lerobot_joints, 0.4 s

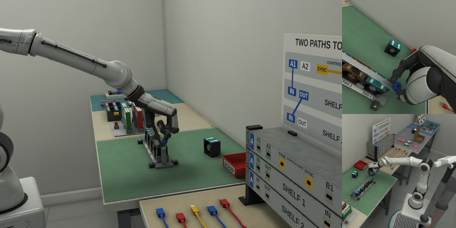R joints 11 -1 116 -9 29 -5, 618 -86 103, 4 -1 -100, 98 -21 4, 0, tips 4 51 176, 38 79 178, 9 63 108, -13 56 96, -30 57 85. Torso joints 407. Base. Camera 120 -1239 530, 41 88 -25, 90 -43 -4
{"j1.pos": 10.7, "j2.pos": -1.1, "j3.pos": 116.5, "j4.pos": -9.1, "j5.pos": 29.3, "j6.pos": -5.0, "grip.pos": 0, "thumb_x.pos": 4.4, "thumb_y.pos": 50.6, "thumb_z.pos": 176.4, "index_x.pos": 38.0, "index_y.pos": 78.6, "index_z.pos": 177.6, "middle_x.pos": 8.6, "middle_y.pos": 62.7, "middle_z.pos": 107.8, "ring_x.pos": -13.3, "ring_y.pos": 56.3, "ring_z.pos": 96.1, "little_x.pos": -29.8, "little_y.pos": 56.6, "little_z.pos": 85.4, "t1.pos": 407.1, "forward.pos": 0.0, "left.pos": 0.0, "turn_left.pos": 0.0}

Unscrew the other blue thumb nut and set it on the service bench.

{"j1.pos": 10.8, "j2.pos": -1.0, "j3.pos": 116.5, "j4.pos": -8.8, "j5.pos": 29.1, "j6.pos": -5.2, "grip.pos": 10, "thumb_x.pos": 16.3, "thumb_y.pos": 40.6, "thumb_z.pos": 175.6, "index_x.pos": 26.5, "index_y.pos": 90.9, "index_z.pos": 177.6, "middle_x.pos": 8.6, "middle_y.pos": 62.7, "middle_z.pos": 107.4, "ring_x.pos": -13.3, "ring_y.pos": 56.3, "ring_z.pos": 95.4, "little_x.pos": -29.6, "little_y.pos": 56.7, "little_z.pos": 85.5, "t1.pos": 407.1, "forward.pos": 0.0, "left.pos": 0.0, "turn_left.pos": 0.0}
